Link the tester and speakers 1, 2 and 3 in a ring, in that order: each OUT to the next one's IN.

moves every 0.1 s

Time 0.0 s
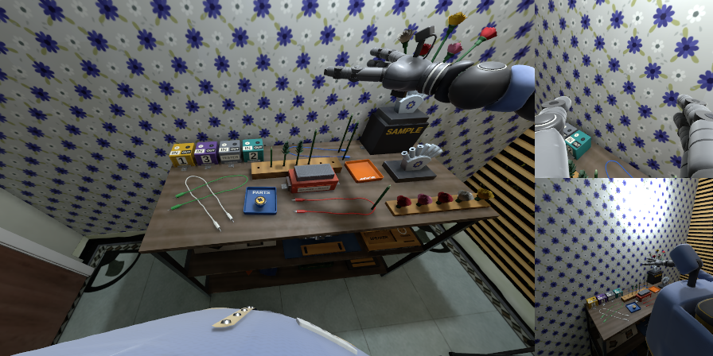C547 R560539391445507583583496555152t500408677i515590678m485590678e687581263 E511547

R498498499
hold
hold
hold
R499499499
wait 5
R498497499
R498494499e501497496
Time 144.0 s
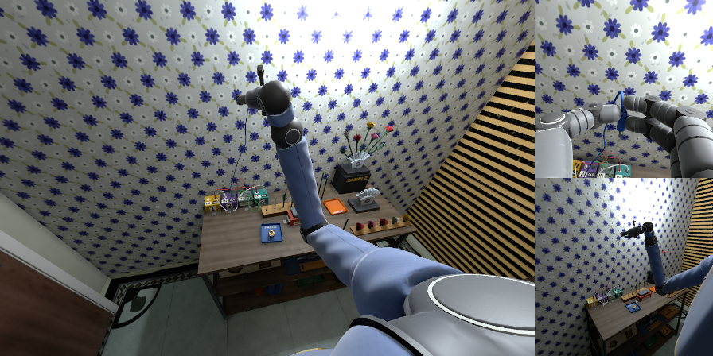C539 R487551425477525594597499524003t500485658i515509661m485512660e546656353 E480538

R470550471494495499500
R473546474494496498500
R476540476494496498500
R480533479495497499500e493520476
R483519482496498499500e492513485
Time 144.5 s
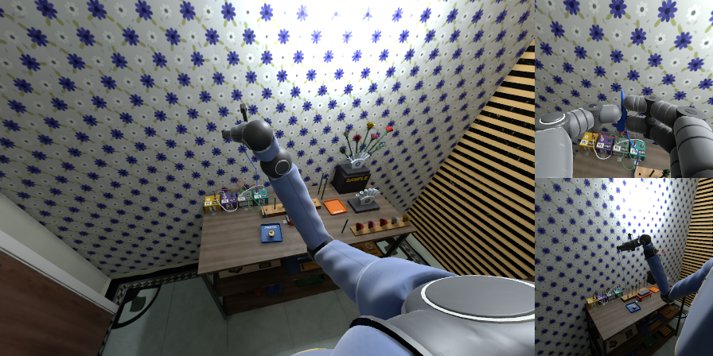C539 R474576412472534590595500530003t500485658i515509661m485512660e552667341 E480538

R486505485e495502497
R489499488499499500500e496499501
R491499490e497501500
R493498491e497501500
R495498493e497501499
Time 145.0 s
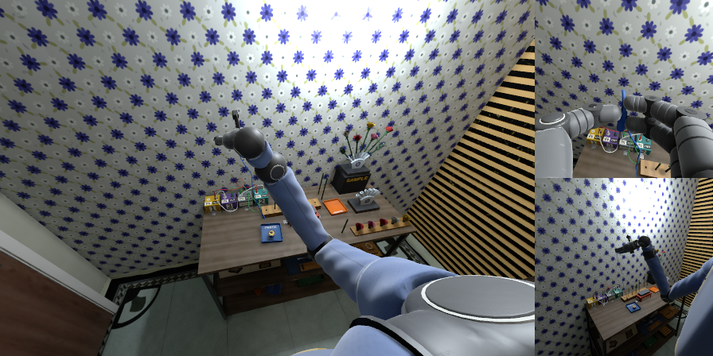C539 R468578406471536589595500531003t500485658i515509661m485512660e552666343 E480538

R496499494e498502498
R497498496e499502498
R498498497e499502498
Re499503497
hold
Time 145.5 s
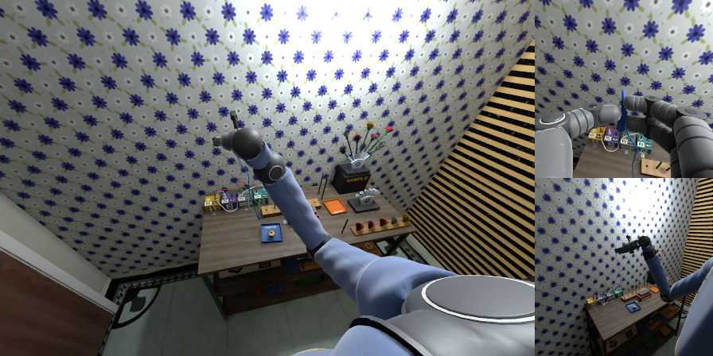C539 R468578405471536588595500532003t500485658i515509661m485512660e551666343 E480538

hold
hold
hold
R499499497
hold
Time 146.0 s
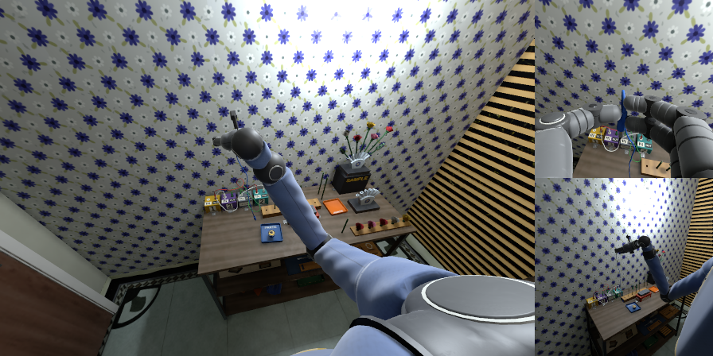C539 R468578405471536588595500532003t500485658i515509661m485512660e551666343 E480538

hold
hold
hold
hold
hold
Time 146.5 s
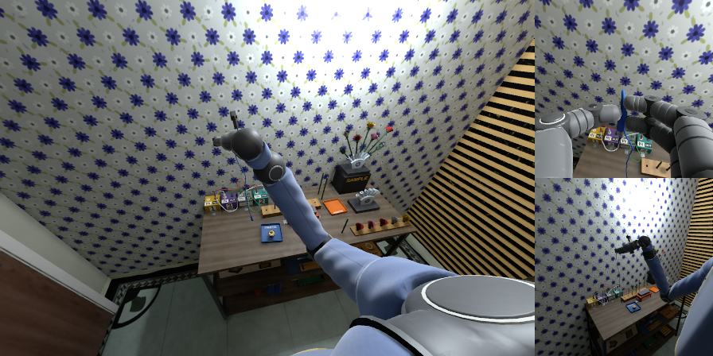C539 R468578405471536588595500532003t500485658i515509661m485512660e551666343 E480538

hold
hold
hold
hold
R499504498t500509496i500491495m500492496
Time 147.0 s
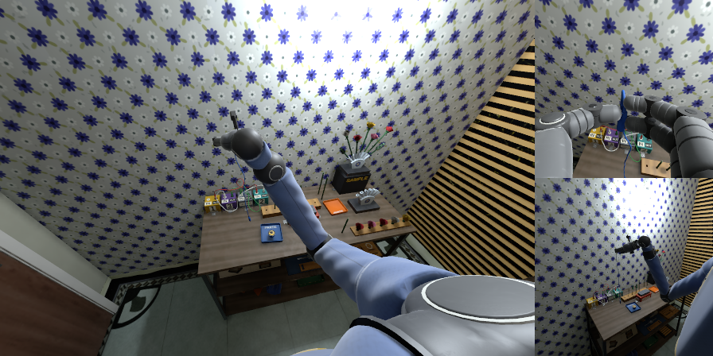C539 R468578405471536588595500532003t500485658i515509661m485512660e551666343 E480538

R499510498t500515491i500486492m500486493
R499519499t500521486i500481488m500481489
R499528500500499500500t500521486
R497539501500496500500i500481488m500481489
R495547504500495500500i500481487
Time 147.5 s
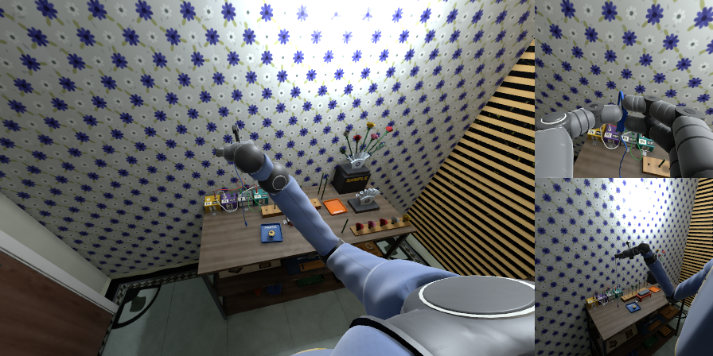C539 R467591406469536588594500534000t500487658i515507660m485511660e565670337 E480538

R492552507500493500500t500521485
R489552511500491501500
R483553515500491501500
R479550517501492501500
R477546520501494501500e504514474
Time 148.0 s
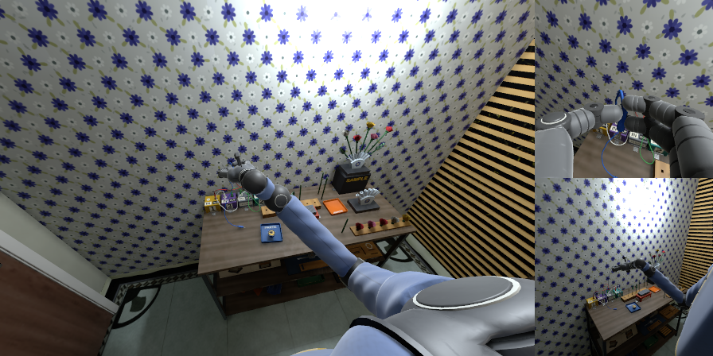C539 R460620414457536583589500546000t500487658i515507660m485511660e582677322 E480538

R474545520501496501500e495513480
R470542520502499502500
R470540522504501501500
R469540522504503501500
R467539522504506502500e474501508
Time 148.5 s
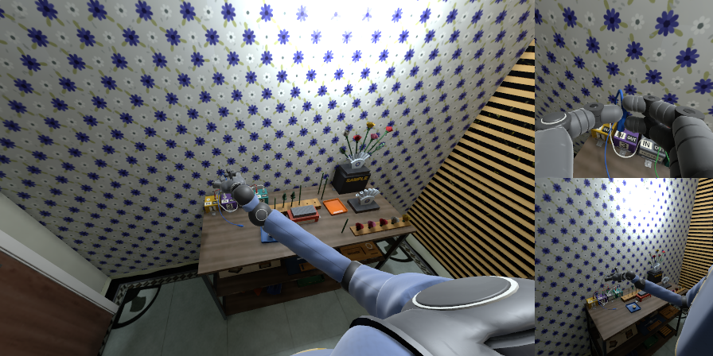C539 R445644427455533583588501548000t500487658i515507660m485511660e578679320 E480538

R464539522505508502500e464503507
R463539522505509502500e455505504
R462539520505510502500e447506501
R462539519506511501500e441504499
R462539518507513501500e435502497
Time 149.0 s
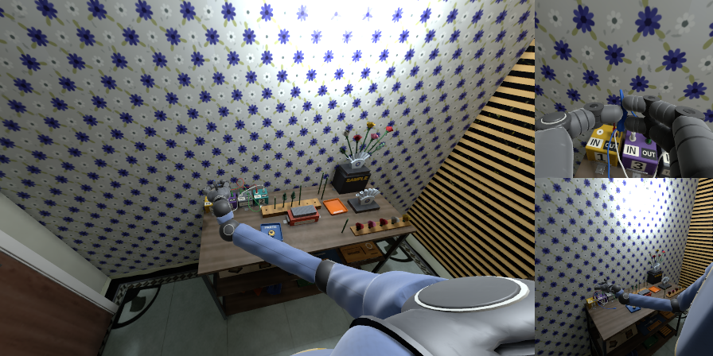C539 R428664439466524591594501535000t500487658i515507660m485511660e554681321 E480538

R461539517507513501500e429499496
R462538516507513501500e428495495
R465536515507512501500e427490495
R470532516507511501500e431486497
R475527517505509501500e438482500
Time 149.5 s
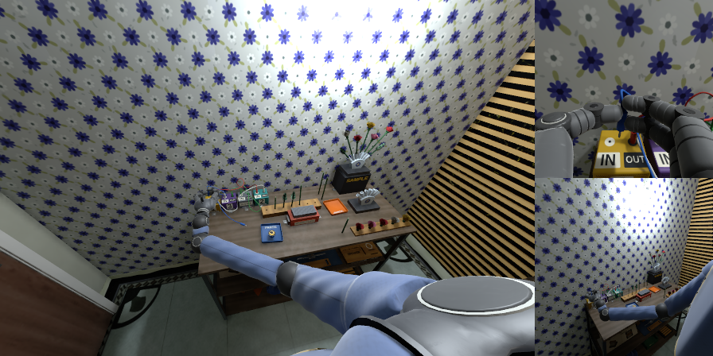C539 R410687450489510599599500511000t500487658i515507660m485511660e518678319 E480538

R483520517503506500500
R491512515501503500500
R496505511500501500500
hold
hold
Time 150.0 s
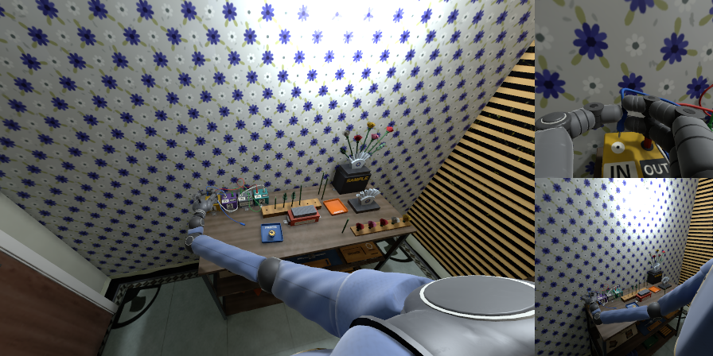C539 R405695458495506600600500505000t500487658i515507660m485511660e505672320 E480538

hold
hold
hold
hold
R499498500
hold
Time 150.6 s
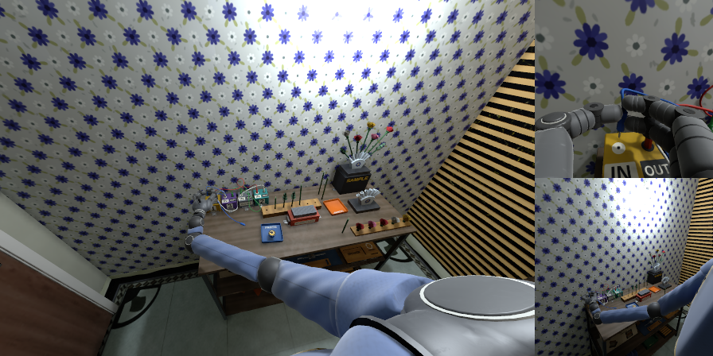C539 R405694458495507600600500505000t500487658i515507660m485511660e505672320 E480538

hold
hold
hold
R500500499500501499500
R499502499500502497500
R498503498500503496500
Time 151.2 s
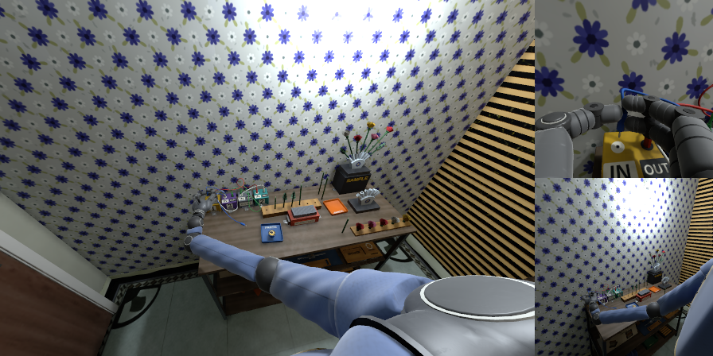C539 R405695458497507600600497504000t500487658i515507660m485511660e503672320 E480538

R497503498500504496500
R498504498500504496500
R499504498500503497500
R500504498
R500503499
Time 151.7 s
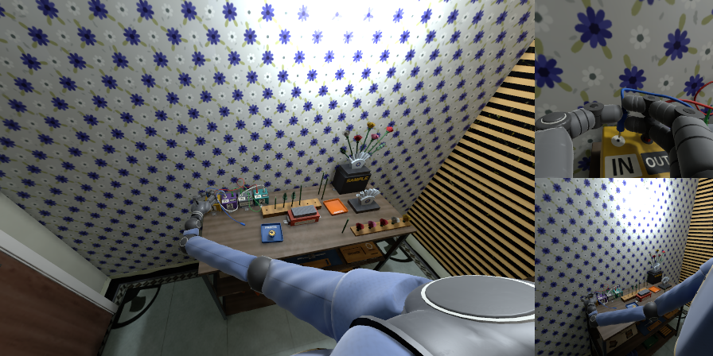C539 R405698458502507600600492499000t500487658i515507660m485511660e496669319 E480538

R500503499
R500502499
R499501499
R499500500
R500500501
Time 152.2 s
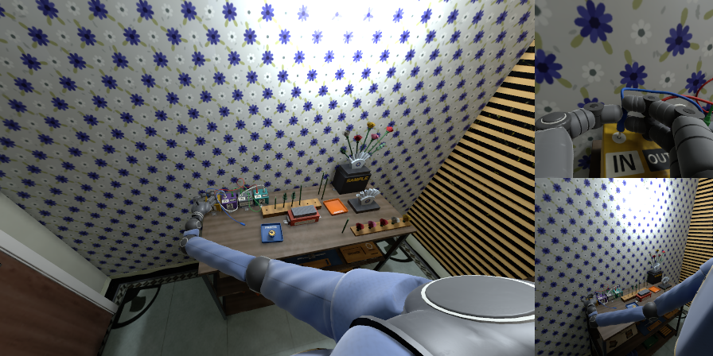C539 R405700458502507600600492499000t500487658i515507660m485511660e495668319 E480538

R500500500
R500500498
R500500497
R500500497
R500502497
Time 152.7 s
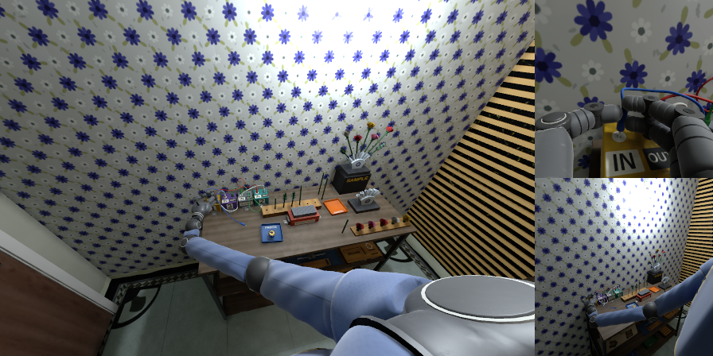C539 R405701458502507600600493499000t500487658i515507660m485511660e494668319 E480538

R500504496
R499505495t500522485i500481488m500480488
R499505495
R500506496
R500507497
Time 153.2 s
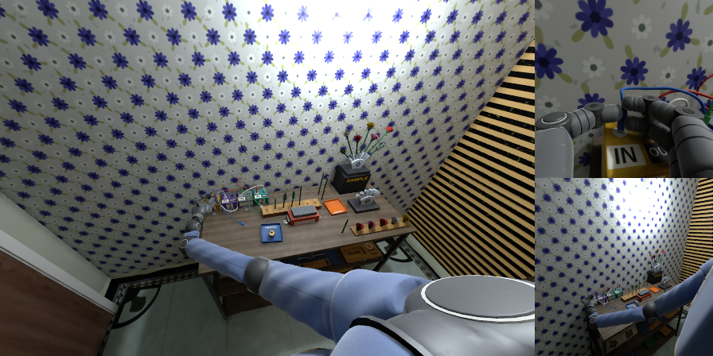C539 R404702458502506600600493499000t500487659i515506660m485511661e493668318 E480538

R500509497
R500510497
R500511497
R500511498
R500511498
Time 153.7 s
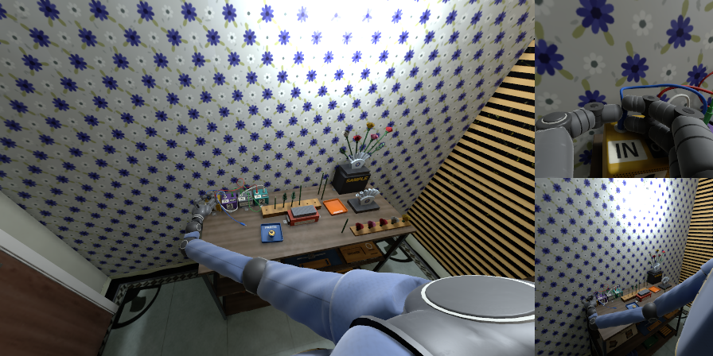C539 R404704458502506600600493499000t500487659i515506660m485511661e491668319 E480538

R500514498
R500515498
R499500500500500500500
R500500499t500523483i500480487m500479487
hold
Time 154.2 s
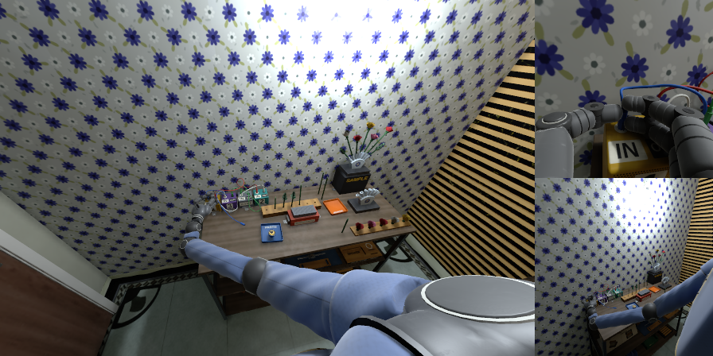C539 R404704458502506600600493498000t500487659i515506660m485511661e491668318 E480538

hold
hold
hold
R500499498499500499500
Rt500518487i500486490m500484490
Rt500506494i500499496m500496495
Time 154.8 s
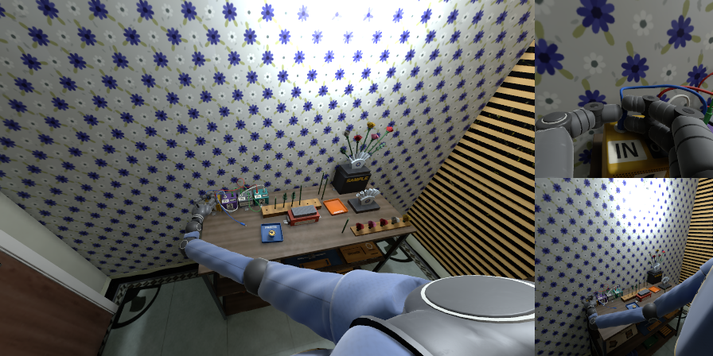C539 R404704457502507600600492499000t500486659i515506660m485511661e493668317 E480538

R500498497t500495500i500511500m500506499
R500497494t500493500i500513500m500508499
R501497489t500492501i500512501m500508501
R503495480499499499500t500496501i500506501m500505501
R506494474497498498500t500499500i500501500m500501500
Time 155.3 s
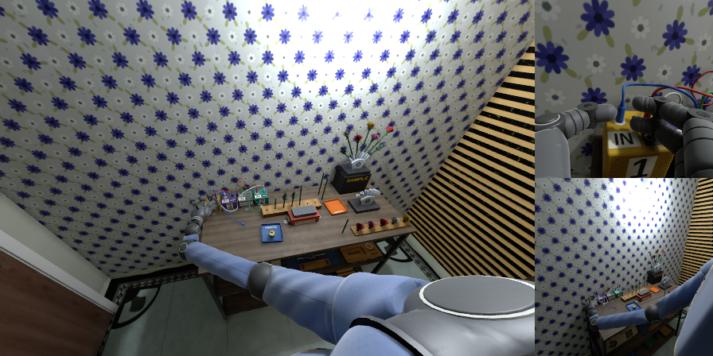C539 R406703451501508600600491500019t500479659i515520660m485519660e497672315 E480538

R514495474492496494500e538519495
R522496477488494491500e549519499
R530498481484492488500e555518501
R538501483479490484500e558515504
R544502485477488482500e560510508
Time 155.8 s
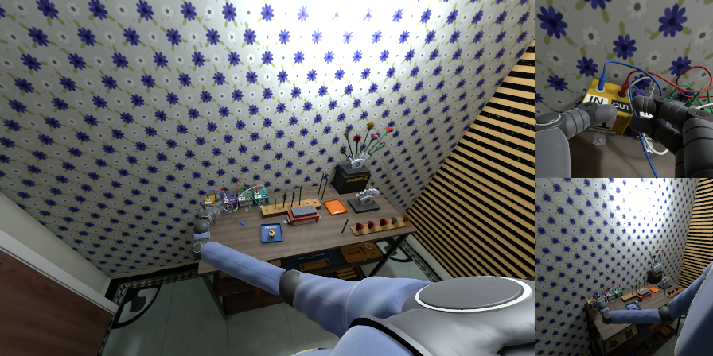C539 R418703440493534594595475516018t500479659i515519660m485519660e524682313 E480538

R547503485476486481500e557505509
R550503482476485482500e554503506
R552503477476485483500
R552502474476484484500
R550501473476482485500
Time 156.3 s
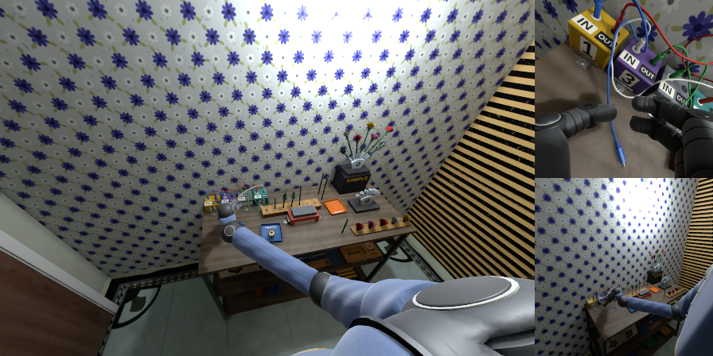C539 R444706428488573567575462555018t500479659i515519660m485519660e551686312 E480538

R547501474476481485500
R543505476475482486500
R534509481475485489500
R521512488477489491500
R511513494481493492500
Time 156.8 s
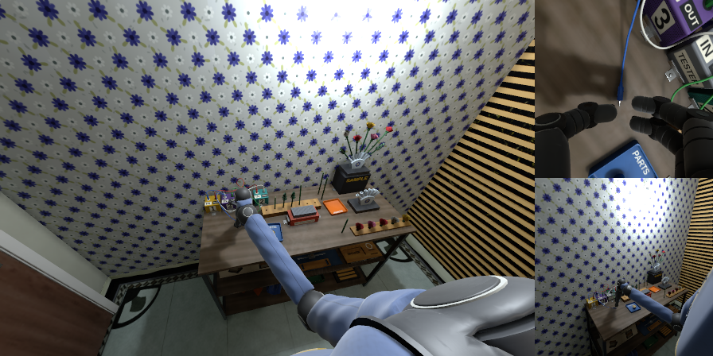C539 R466711416492597522544483588018t500479659i515519660m485519660e540691299 E480538

R505511498486497494500
R502506499491500496500
R500501499496500498500
hold
hold
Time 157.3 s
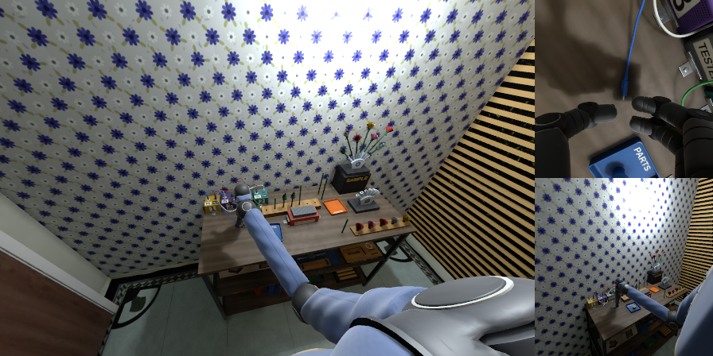C539 R467714415497599511542491590018t500479659i515519660m485519660e535689303 E480538

R495505502498501499500
R490512506496503499500
R486516508494503499500
R485518508494503498500
R487516507496503498500
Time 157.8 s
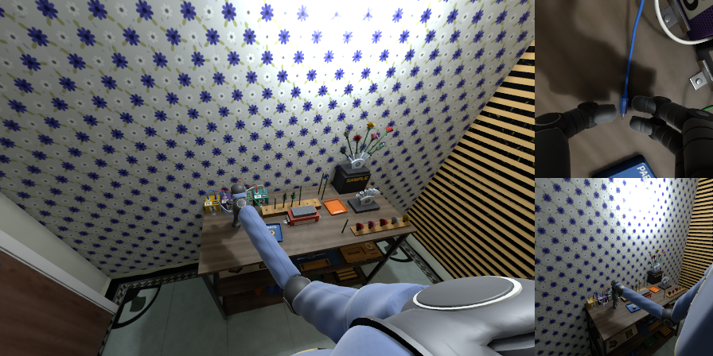C539 R461722419500600502546498589018t500479659i515519660m485519660e528685308 E480538

R491513504497502499500
R496509502
R498507500
hold
R500500498
